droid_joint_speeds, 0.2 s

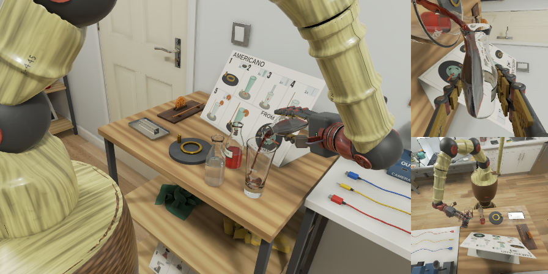R joints 46 34 30 80 68 84 -59, 606 -230 185, 50 81 -31, 9 30 95, 53. Torso joints 255. Base. Camera -89 -466 535, 70 51 -50, 61 -79 6

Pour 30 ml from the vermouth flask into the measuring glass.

[0.00, 0.00, 0.00, 0.00, 0.00, 0.00, 0.00, 0.67, 0.000, 0.000, 0.000, 0.00]
